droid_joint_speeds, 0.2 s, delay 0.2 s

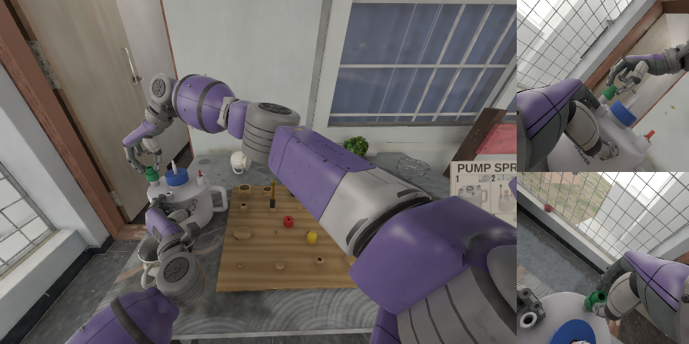R joints 132 28 -84 41 109 -71 -39, 714 -186 195, 0 0 -100, 64 77 0, 19, tips 15 29 124, 24 64 125, 7 62 126, -10 40 66. L joints 85 2 -80 90 -38 -66 160, 594 -201 132, 61 -78 -13, -79 -58 -20, 42, tips 15 -8 125, 15 -85 125, 6 -44 74, -10 -40 66. Torso joints 287. Base. Head -48 31. Camera 182 -67 443, 58 -64 -51, -74 -67 0

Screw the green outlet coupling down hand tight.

[0.29, 0.41, -0.70, 1.08, -0.38, 0.74, 1.86, 0.99, 0.002, 0.038, -0.008, 0.000, -0.009, -0.005, 0.000, -0.017, -0.009, 0.000, 0.001, -0.012, 0.00, 0.00, 0.00, 0.01, 0.00, -0.01, -0.01, 0.59, 0.000, 0.000, 0.000, 0.000, 0.000, 0.000, 0.000, 0.000, 0.000, 0.000, 0.000, 0.000, -0.003, 0.000, 0.000, 0.00, 0.00, 0.00]
